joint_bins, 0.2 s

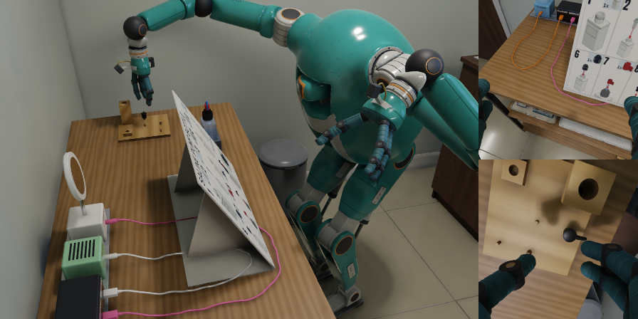R joints 110 81 -82 84 101 -85 114, 566 -370 897, 1 0 -100, 7 -100 0, 44, tips 0 -31 145, 12 30 146, -12 30 147. L joints 7 68 68 141 -102 94 -60, 393 434 1056, 79 4 -61, 3 -100 -3, 126, tips 0 75 145, 12 -74 147, -12 -74 147. Torso joints 389. Base. Camera 932 1006 1542, -39 -74 -55, -88 47 -2

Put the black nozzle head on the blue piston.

126 126 120 121 130 136 166 88 128 128 128 128 128 128 128 128 128 128 127 127 128 127 128 128 255 128 128 128 128 128 128 128 128 128 129 128 128 128
